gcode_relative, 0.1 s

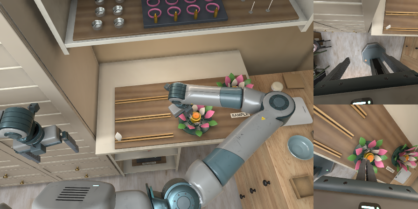R 456 -422 134, 10 -29 -95, 28 -91 30, 4. L 343 138 323, 0 0 -100, 0 -100 0, 128. Base. Camera -17 -174 1120, 50 -10 -86, -26 -97 -4

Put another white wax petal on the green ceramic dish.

T1 G91 G1 X0.3 Y-0.3 Z-8.6 A0.0 B0.1 C0.1 S6.0
T2 G91 G1 X0.5 Y0.1 Z-0.1
